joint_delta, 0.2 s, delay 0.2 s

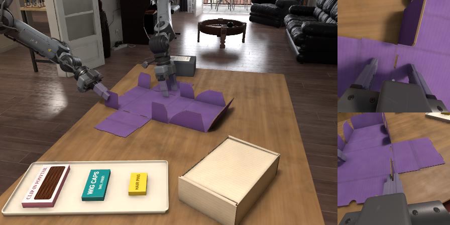R joints -29 21 -70 83 70 1 27, 146 -118 54, 87 -1 -50, -1 -100 0, 2. L joints 10 33 -68 96 -19 -63 88, 302 116 18, 25 0 -97, 0 -100 0, 70. Torso joints 646. Base. Camera 902 -964 552, -43 77 -46, 87 49 -1

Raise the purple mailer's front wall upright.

R501558529682430274398498 L502499494494507503498501
